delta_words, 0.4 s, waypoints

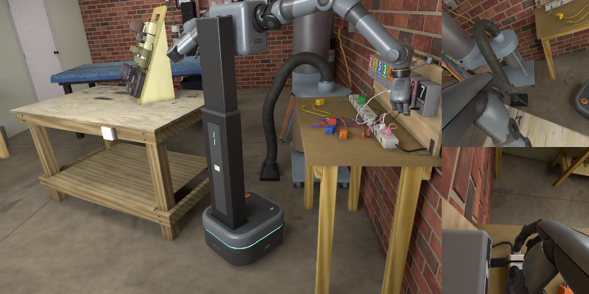R 703 407 1202, 46 83 32, -54 54 -65, 13, tips 17 26 107, 26 67 109, 6 44 75, -13 40 66. L -136 277 2243, -14 98 -16, -93 -18 -31, 71, tips 17 13 122, 29 -104 124, 6 -44 75, -13 -40 67. Base. Camera 1438, -3 39 92, 100 8 0

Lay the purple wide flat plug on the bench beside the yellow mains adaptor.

R left 43 up 25 near 4 close 1t500499500i500501500m500500499r500500499 L right 0t500500500i500498500m500500500r500500500 B500500500
